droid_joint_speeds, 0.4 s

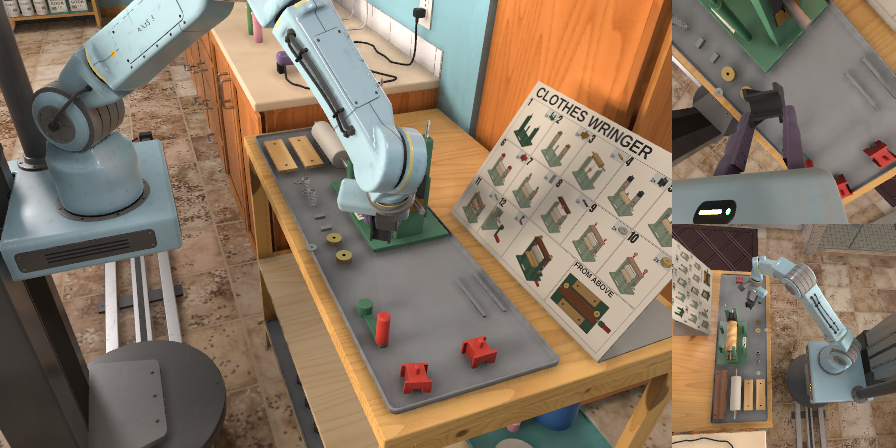R joints 35 47 -19 91 28 77 23, 503 -327 139, 29 44 -85, 83 -55 -1, 33. Torso joints 521. Base. Camera 176 -967 644, 28 76 -58, 94 -34 1

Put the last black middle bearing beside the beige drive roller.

[-0.58, -0.55, -0.27, 0.66, 0.45, -0.56, 0.76, 0.65, 0.000, 0.000, 0.000, 0.000]
